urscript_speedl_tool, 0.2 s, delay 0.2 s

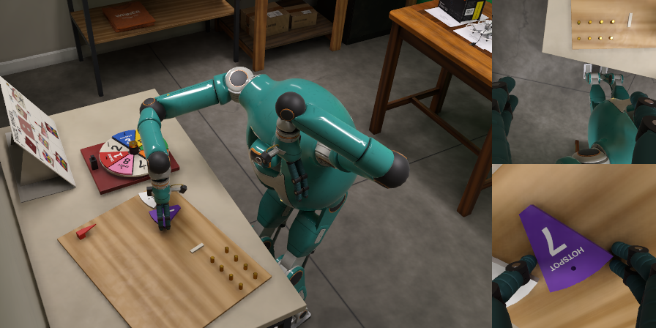R -241 1401 1300, -1 100 -2, 18 -2 -98, 85, tips 0 -52 145, 12 50 147, -12 50 147. L 127 1015 1082, 0 100 0, -61 0 79, 126, tips 0 75 145, 12 -74 147, -12 -74 147. Base. Camera 1426, 2 67 75, 100 -3 0

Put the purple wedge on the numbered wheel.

speedl(in_tool([0.002, 0.000, 0.002, 0.00, 0.00, 0.00]), a=5) # right
rq_move(95) # right
set_thumb([0.000, 0.028, 0.003]) # right
set_index([0.000, -0.016, -0.001]) # right
set_middle([0.000, -0.017, -0.001]) # right
speedl(in_tool([0.000, 0.000, 0.000, 0.00, 0.00, 0.00]), a=5) # left
rq_move(0) # left
set_thumb([0.000, 0.000, 0.000]) # left
set_index([0.000, 0.000, 0.000]) # left
set_middle([0.000, 0.000, 0.000]) # left
set_base([0.000, 0.000, 0.00])
